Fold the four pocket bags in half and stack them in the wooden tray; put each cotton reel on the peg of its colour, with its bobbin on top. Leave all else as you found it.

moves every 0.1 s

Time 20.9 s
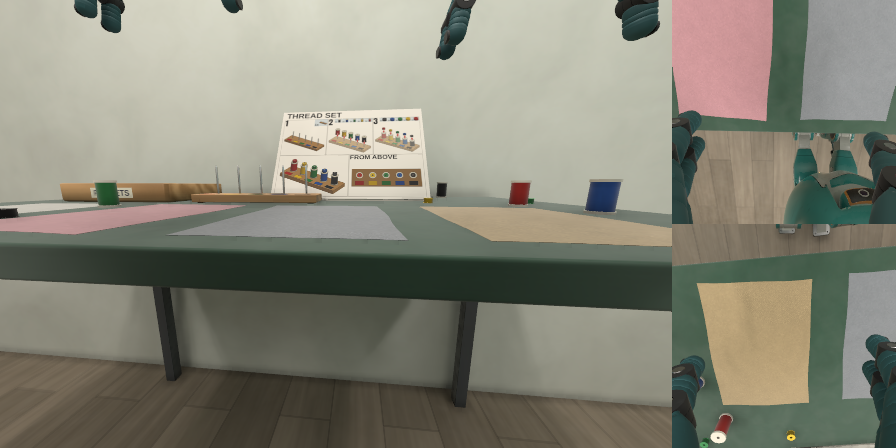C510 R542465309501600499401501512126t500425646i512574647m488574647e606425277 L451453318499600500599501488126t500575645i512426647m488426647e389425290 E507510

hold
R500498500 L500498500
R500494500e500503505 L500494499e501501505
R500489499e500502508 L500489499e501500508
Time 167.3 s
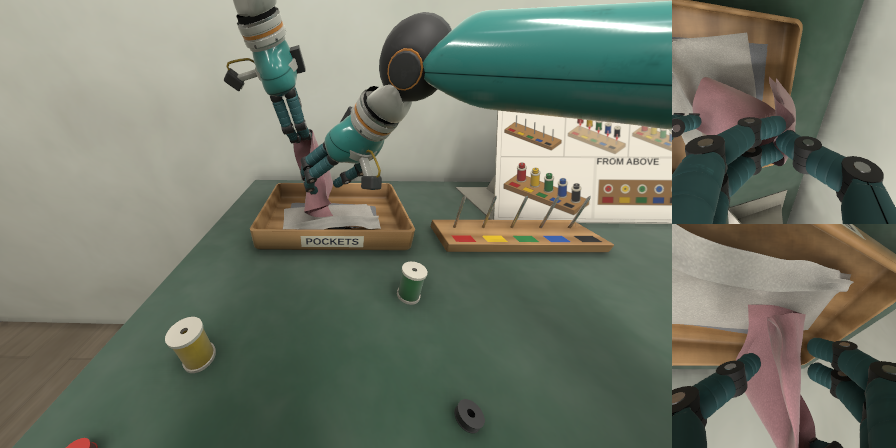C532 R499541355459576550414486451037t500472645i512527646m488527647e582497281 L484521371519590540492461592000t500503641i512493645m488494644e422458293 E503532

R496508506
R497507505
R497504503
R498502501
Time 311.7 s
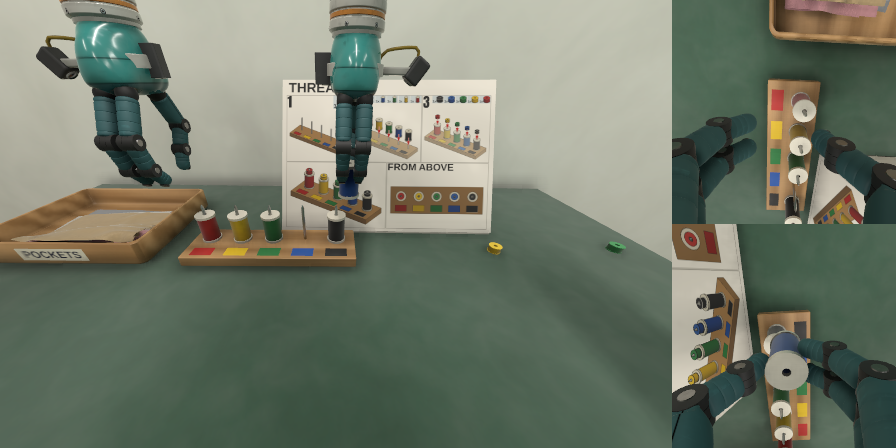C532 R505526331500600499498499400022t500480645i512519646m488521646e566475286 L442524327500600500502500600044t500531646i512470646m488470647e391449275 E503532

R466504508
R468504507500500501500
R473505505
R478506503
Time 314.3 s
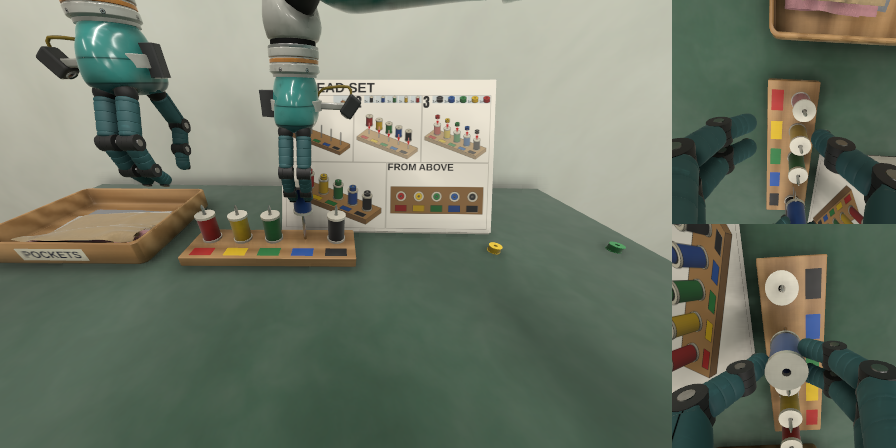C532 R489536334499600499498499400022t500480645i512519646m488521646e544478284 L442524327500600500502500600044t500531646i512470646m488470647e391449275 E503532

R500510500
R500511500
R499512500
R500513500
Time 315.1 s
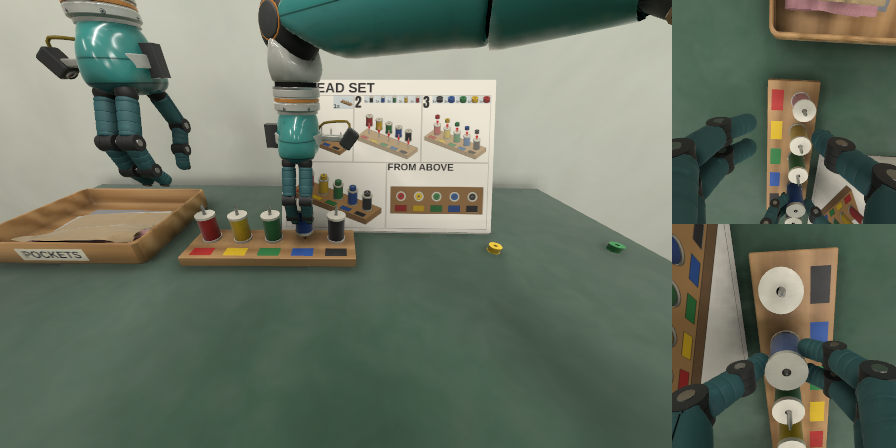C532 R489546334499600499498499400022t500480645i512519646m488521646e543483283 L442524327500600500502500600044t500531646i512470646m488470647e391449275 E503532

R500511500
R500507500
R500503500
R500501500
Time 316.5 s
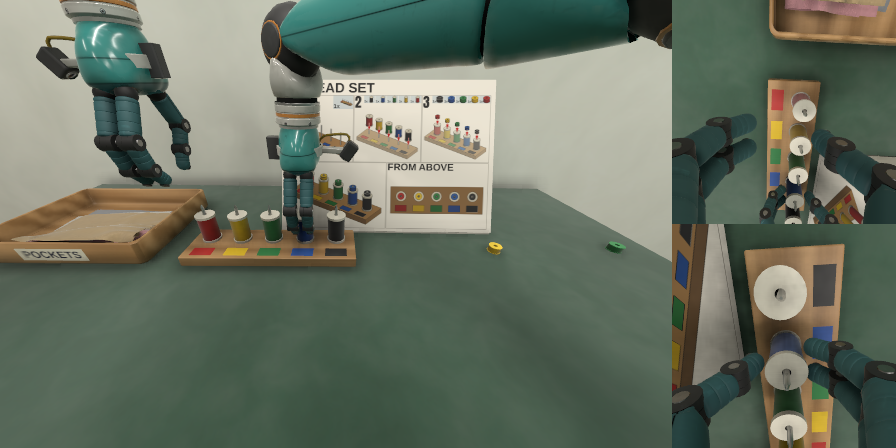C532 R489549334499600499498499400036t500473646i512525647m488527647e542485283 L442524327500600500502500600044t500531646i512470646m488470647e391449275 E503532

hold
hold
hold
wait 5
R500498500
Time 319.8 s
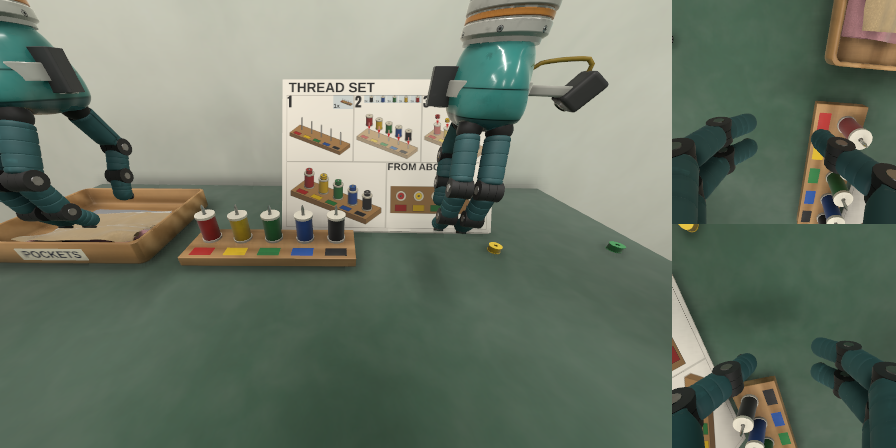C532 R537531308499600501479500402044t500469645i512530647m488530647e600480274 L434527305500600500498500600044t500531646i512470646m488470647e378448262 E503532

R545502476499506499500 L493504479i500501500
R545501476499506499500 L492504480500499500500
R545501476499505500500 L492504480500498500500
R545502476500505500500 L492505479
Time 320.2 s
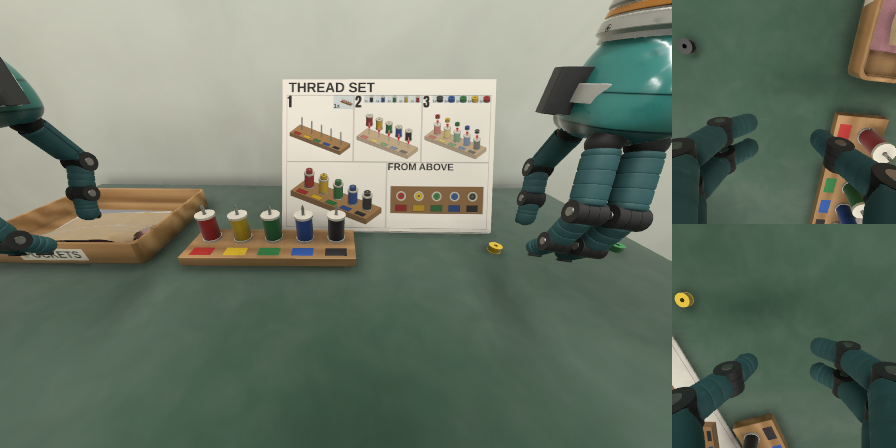C532 R556531297500600500471500404042t500470645i512529647m488529647e617479260 L431529297500600500496500600042t500530646i512471646m488471647e374448255 E503532

R545504476500505500500 L492506479500499500500
R544505477499505500500 L491507480499499500500
R543507477499505500500 L491508480499498500500
R542509477500505500500 L490510480
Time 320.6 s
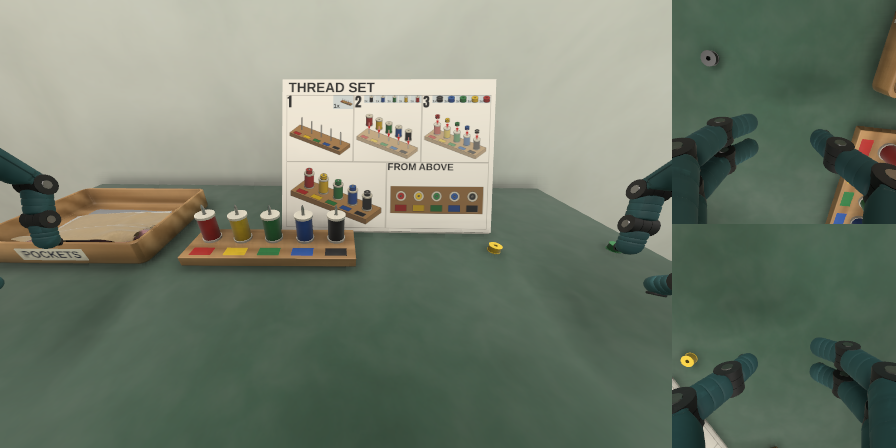C532 R575534287500600500464500407042t500470645i512529647m488529647e631473242 L427532288500600500494500600042t500530646i512471646m488471647e370448249 E503532

R542510477500505500500 L490511479500499500500
R542510477500506500500 L490511479500498500500
R542510477499506500500 L490511480
R542510478500505500500 L490511480500499500500
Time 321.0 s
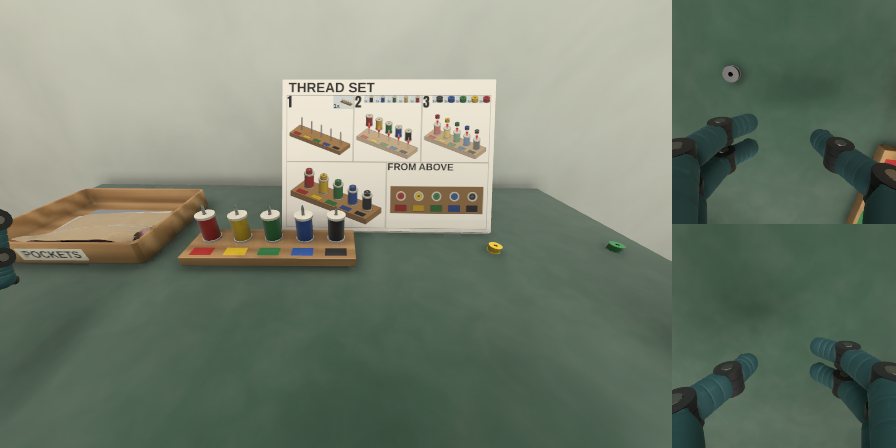C532 R593538277499600500456500410042t500470645i512529647m488529647e638463222 L423537279500600500492500600042t500530646i512471646m488471647e367448241 E503532

R542510478500505500500 L490511480500499501500
R542510477500505499500 L490511480500498500500
R542510477500505499500 L490511480500498500500
R540510478500505500500 L491510480
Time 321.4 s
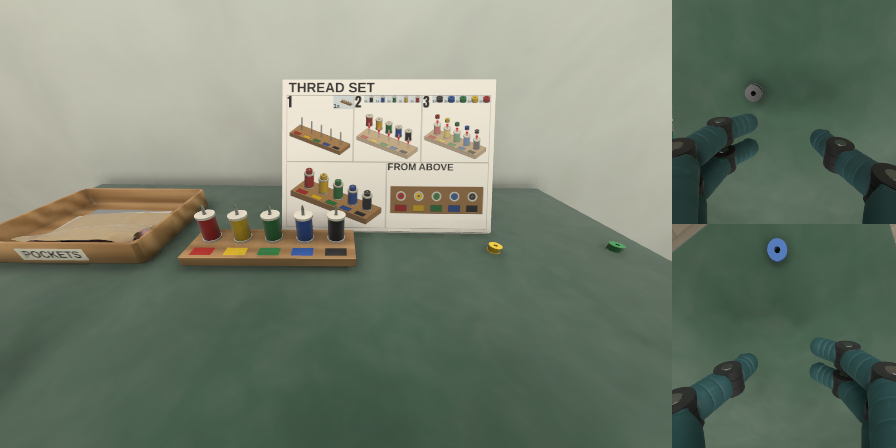C532 R611542267500600500450500414042t500470645i512529647m488529647e637448209 L418542270500600500490500599042t500530646i512471646m488471647e364448234 E503532

R530508484500504500500e496483490 L493508485e499496491
R519506490500503500500 L496506492499499500500e500494496
R514505493 L497505496e502494500
R513505494500502500500 L497506495e503493501
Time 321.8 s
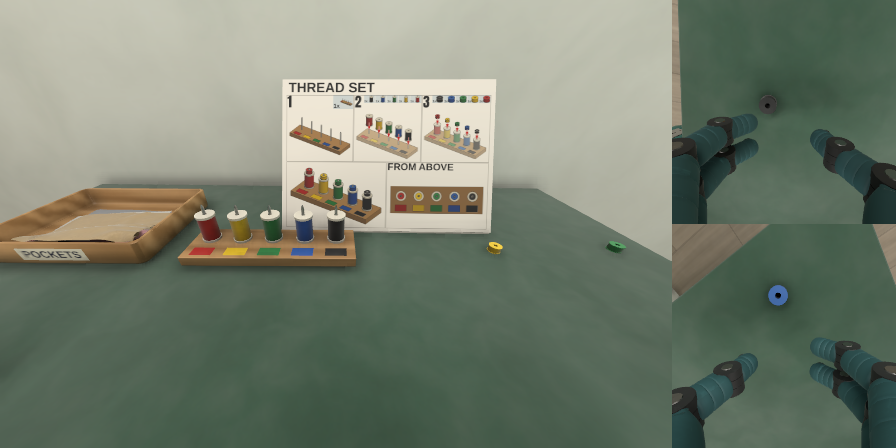C532 R619545262500600500447500415042t500470645i512529647m488529647e635442205 L416545266500600499489501599042t500530646i512471646m488471647e364446232 E503532

R513503494 L497504494e503491500
R514508492500501500500 L497507493e503493502
R516513492 L497512492500499500500
R515515494 L497515494
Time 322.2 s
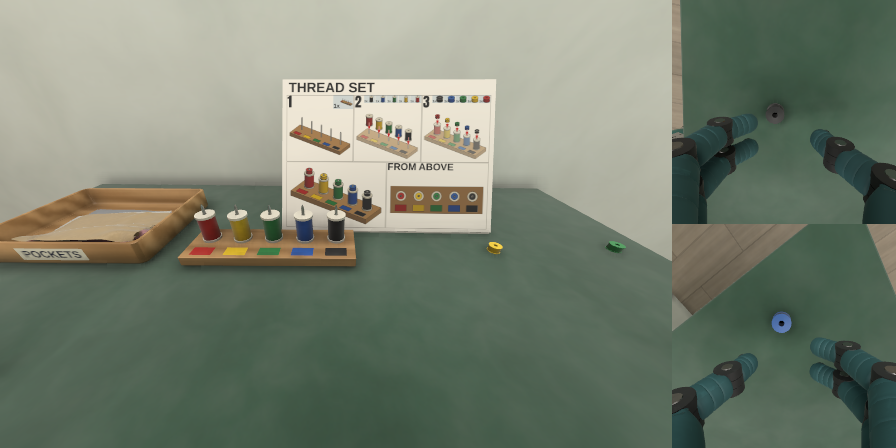C532 R622548256500600500445500416042t500470645i512529647m488529647e631440200 L412548260500600500488500599042t500530646i512471646m488471647e362443229 E503532

R511513496 L498514495500500500500
R507510497 L499510497
R504506498 L500506499e498505502
hold
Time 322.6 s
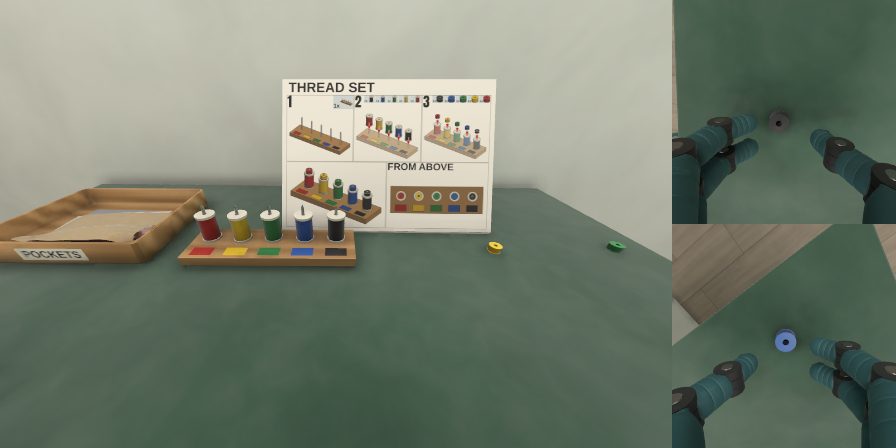C532 R628552258500600500445500416042t500470645i512529647m488529647e635442204 L415552263500600500488500599042t500530646i512471646m488471647e365446235 E503532

L499501499
R500500500
L500500500
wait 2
R500501500t500501500i500499500m500499500 L500501500t500499500m500501500
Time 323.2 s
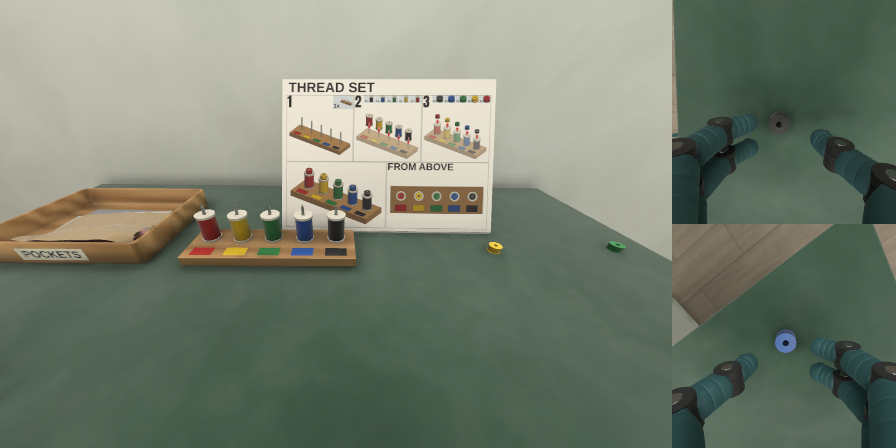C532 R628552258500600500445500416042t500470645i512529647m488529647e635442204 L415552263500600500488500599042t500530646i512471646m488471647e365446234 E503532

R500503500t500503500i500498500m500498500 L501503499i500501500
R501506499t500506499i500495499m500495499 L501506499
R502509499t500502500i500498500m500498500 L502509499t500498500m500502500e499506508
R502511499t500505499i500496499m500496499 L502511499t500494499i500504500m500505499e501507508
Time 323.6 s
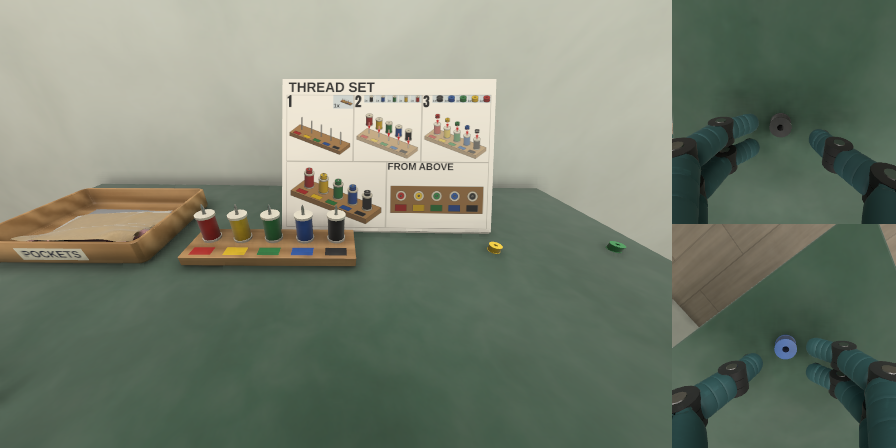C532 R629555257500600500445500416035t500474645i512526646m488526646e636444205 L415555262500600500488500599040t500529646i512472646m488473647e365447237 E503532

R502511499t500501500i500499500m500499500 L502511499t500498500i500501500m500501500e501507507
R501509500t500505499i500497499m500497499 L501510500t500495499i500504499m500504499e501507506
R500508500t500501500i500499500m500500501 L500509500t500499500i500503500m500501500e500505505
R500507500t500504500i500497500m500497500 L500506500t500497500i500502500m500502500
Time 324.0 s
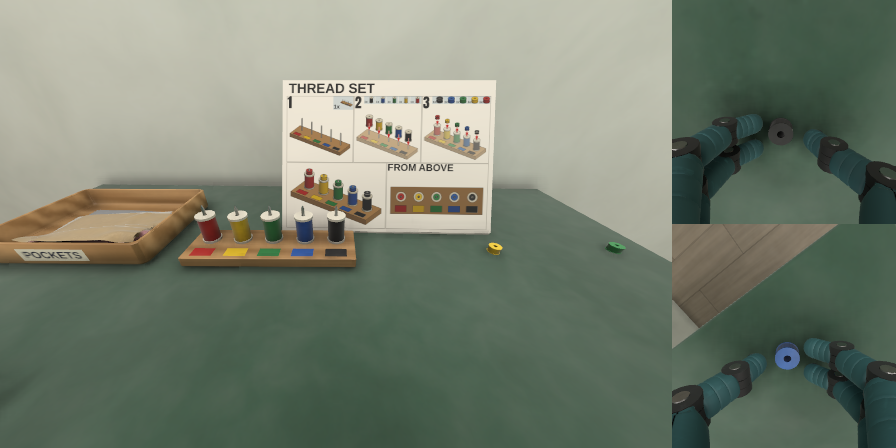C532 R629560257500600500445500416030t500477645i512524646m488524646e637447205 L416560262500600500488500599032t500525645i512475646m488476646e366450239 E503532

R500506499t500500501i500500501m500500501 L500505499t500500501
Rt500498501 L500502500t500497500i500501500m500502500
Lt500501500m500500501
R500501500 Lm500499500
R500501500t500505500i500495500m500495500 Lt500495500i500504500m500504500
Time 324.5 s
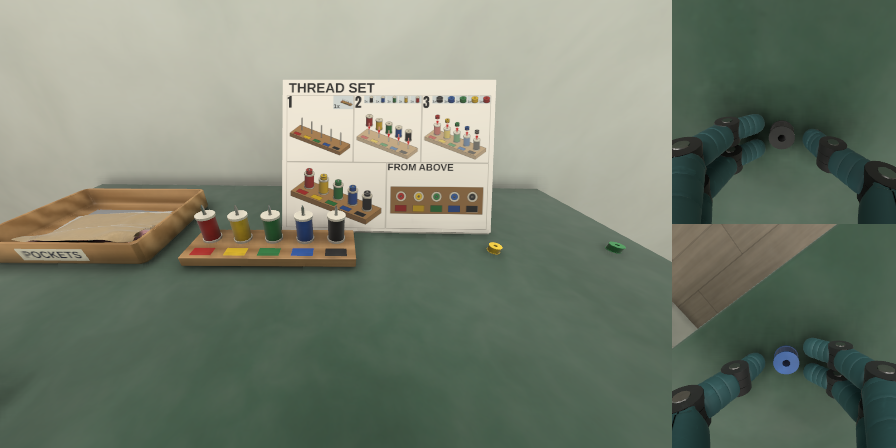C532 R629560257500600500445500416031t500476646i512523646m488524647e637448206 L416560262500600500488500599031t500524645i512476646m488477646e366451240 E503532

Rt500505500 Lt500495500m500505500
Rt500505500m500495500 Li500504500
Rt500505500i500495500m500495500 Lt500495500i500504500m500505500
Rt500505500i500495500m500495500 Lt500495500i500504500m500505500
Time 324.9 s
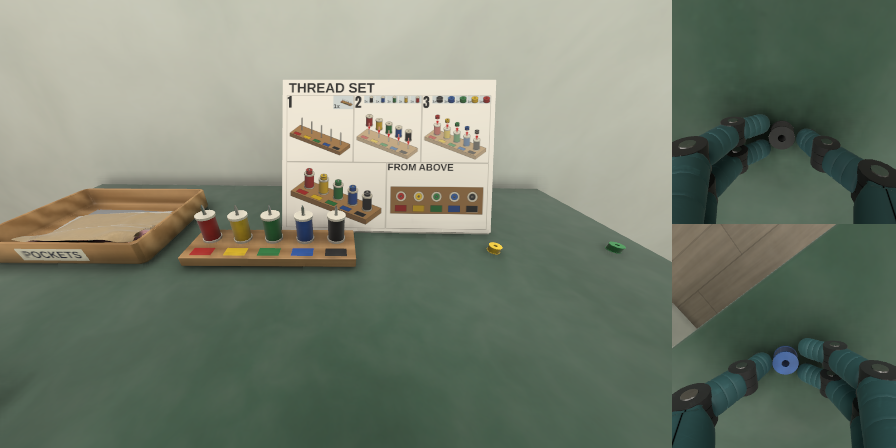C532 R629560257500600500445500416019t500482646i512519646m488518647e637448206 L416560262500600500488500599019t500518645i512481646m488482647e366451240 E503532

Rt500505500m500495500 Li500504500m500505500
Rt500505500i500495500m500495500 Lt500495500i500504500m500505500
Rt500503500i500495500m500494500 Lt500495500i500504500m500505500
Rt500501500i500499500m500499500 Lt500501500i500501500m500501500
Rt500505498i500498499m500497498 Lt500497498i500502499m500502498
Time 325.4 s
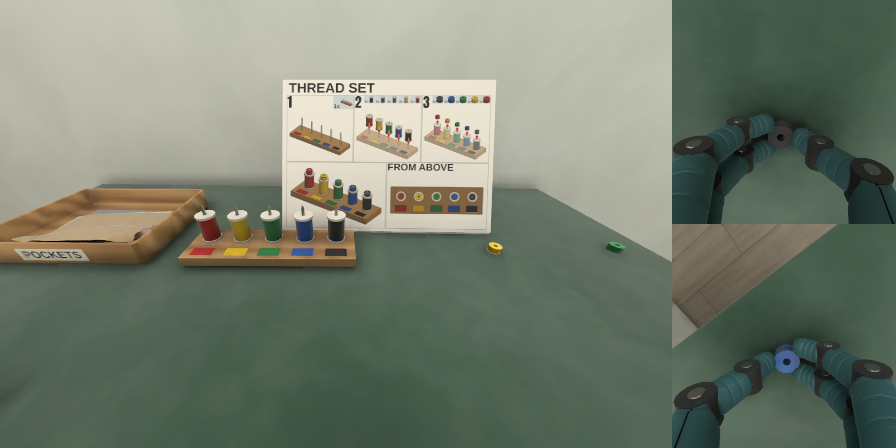C532 R629560257500600500445500416013t500485646i512515647m488514647e637448206 L416560262500600500488500599013t500515646i512484647m488486647e366451240 E503532

Rt500508496i500496498m500495497 Lt500493497i500504499m500505498
Rt500510496i500494498m500493497 Lt500490496i500505498m500506497
Ri500494498 Lt500491497i500505498m500506498
Li500506498m500507498
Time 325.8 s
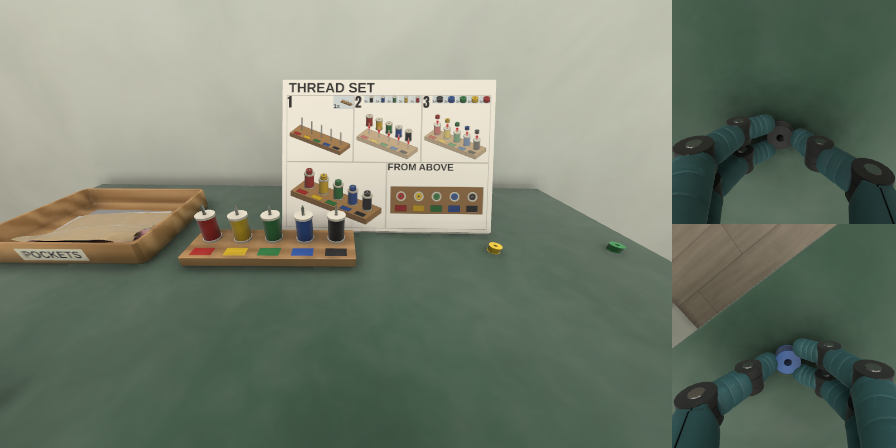C532 R629560257500600500445500416011t500486645i512515646m488514647e637448206 L416560262500600500488500599011t500514645i512485646m488486646e366451240 E503532

Ri500494498
hold
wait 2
R500500500
R500499500 L500499500
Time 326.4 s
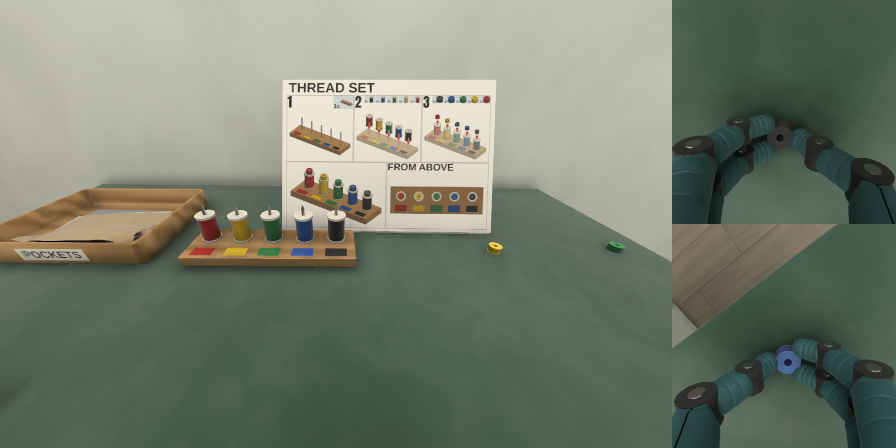C532 R629560257500600500445500416011t500486645i512515646m488514647e637448206 L416560262500600500488500599011t500514645i512485646m488487646e366451240 E503532

R500496500 L500496500
R500493500 L500492500
R498488501 L500488501
R496483502 L500484502
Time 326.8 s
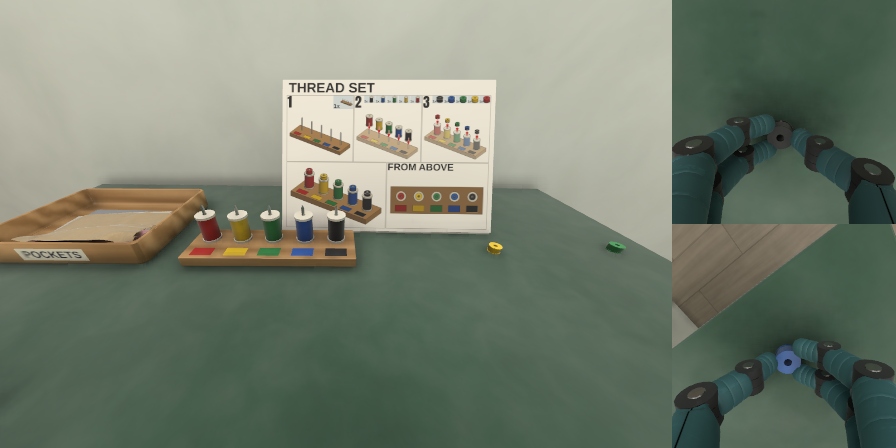C532 R629557257500600500445500416011t500486645i512515646m488514647e637446205 L416557262500600500488500599011t500514645i512485646m488487647e365449238 E503532

R493479504 L501479504
R488478507e497493498 L502477507e500489491
R479480512499498500500e500499501 L503480512
R471483517499496500500 L505483517500501500500
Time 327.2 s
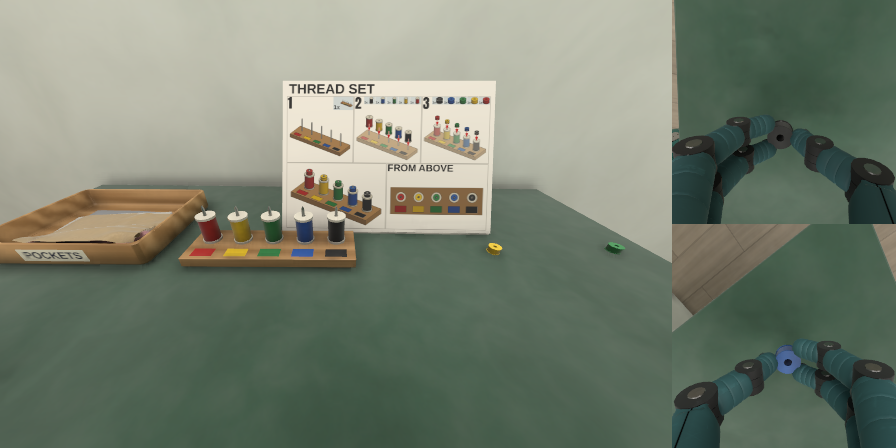C532 R624549261500600500446500416011t500486645i512515646m488514647e636443204 L417549265500600500488500599011t500514645i512485646m488487647e365446234 E503532

R463488521499494500500 L507487521500502500500
R458488525500494500500 L508487524500502500500
R456490525500494500500e507529523 L509489525
R456490526500493500500 L509489525500502500500
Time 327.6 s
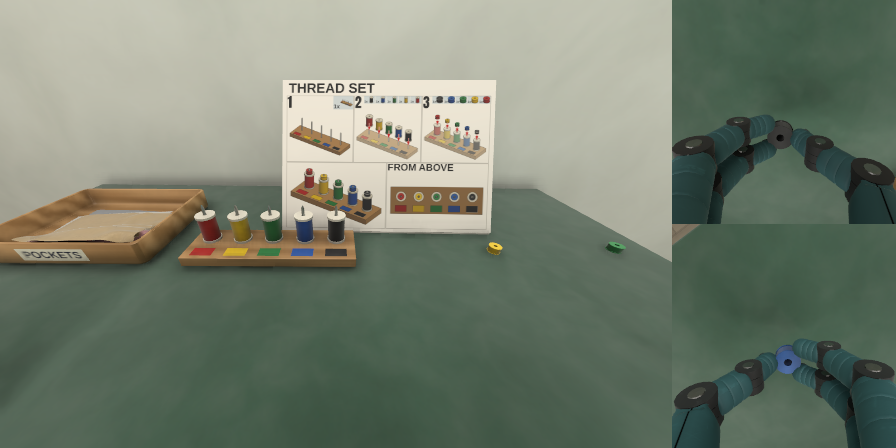C532 R607543270500600500453500412011t500486645i512515646m488514647e638453211 L420543275500600500491500600011t500514645i512485646m488487647e367444240 E503532

R455489526500493500500 L508489525
R456490525500494500500 L508489525500502500500
R456490525500494500500 L509489525
R456490526500493501500 L509489524500501500500
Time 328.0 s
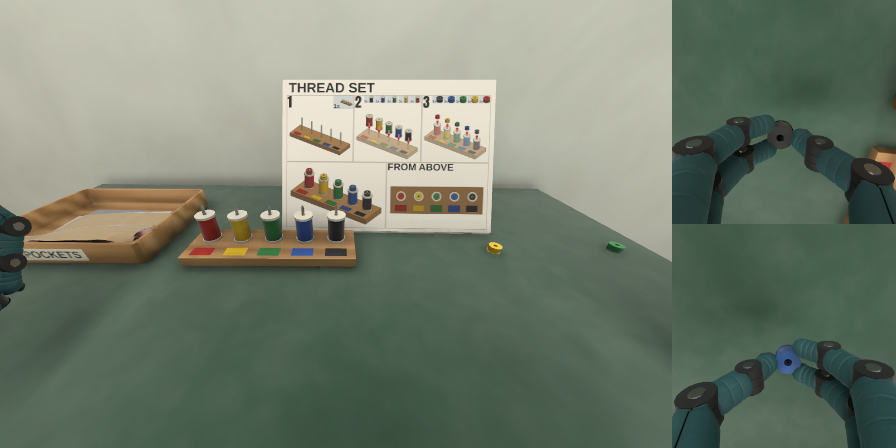C532 R587539282500600500462500407011t500486645i512515646m488514647e637467228 L423538285500600499493501600011t500514645i512485646m488487647e371442248 E503532

R456491526500493501500 L509490524501502500500
R456492526501494500500 L508491523e512493516
R456493526501494500500 L507493522500501500500e512494516
R457495525500494500500 L507494521500501500500
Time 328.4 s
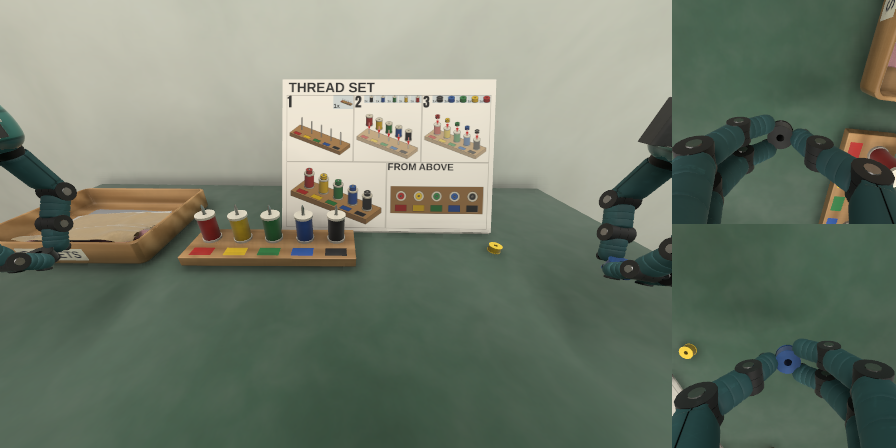C532 R569535293500600500471500404011t500486645i512515646m488514647e627477247 L427534295500600500495500600011t500514645i512485646m488487647e376440254 E503532

R458497526500495500500 L507496520500502500500
R458497527501495500500 L507496519
R458498526500494500500 L507496518501501500500
R458498526500494500500 L507496519501501500500
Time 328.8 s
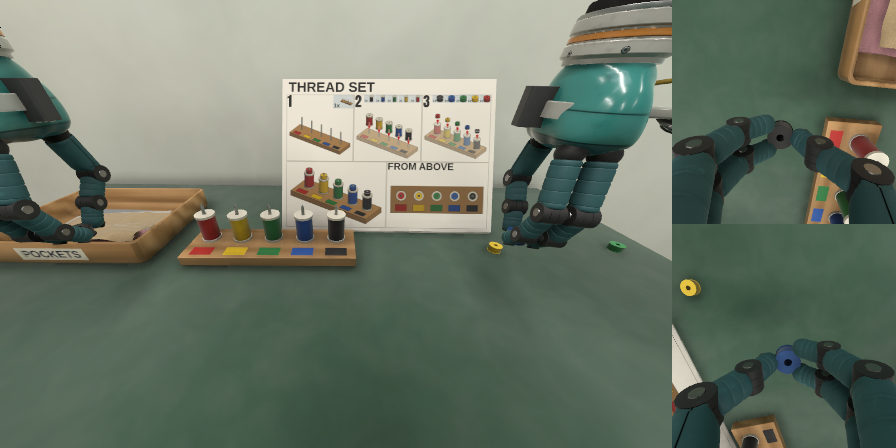C532 R551534304500600500480500402011t500486645i512515646m488514647e613482264 L430532304500600500497500600011t500514645i512485646m488487647e380440260 E503532

R458498526501495500500 L507497519500502500500
R458498526501495500500 L508497518
R458497526501494500500 L507497518500501500500
R458497526501494500500 L507497519500501500500
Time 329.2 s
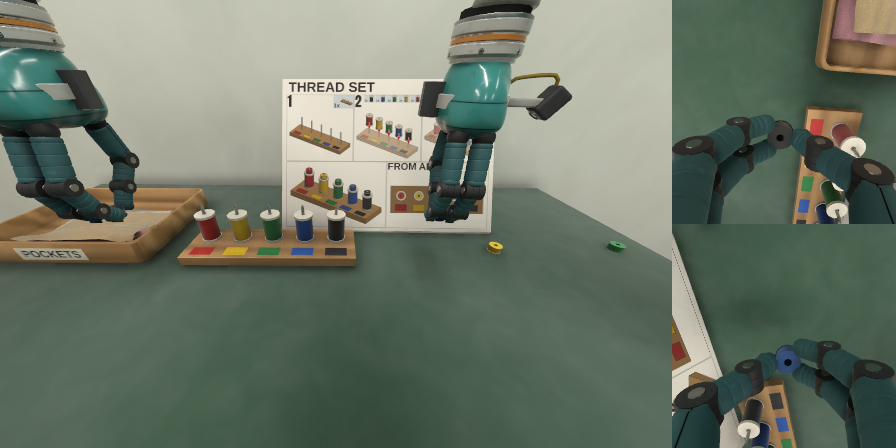C532 R533533316500600500488500401011t500486645i512515646m488514647e595482276 L433530312500600500500500600011t500514645i512485646m488487647e384440265 E503532

R458498526500494500500 L507497519500502500500
R459498526500495500500 L507497518
R460499523501495500500 L506497517501501500500
R461500520501496501500 L506497515
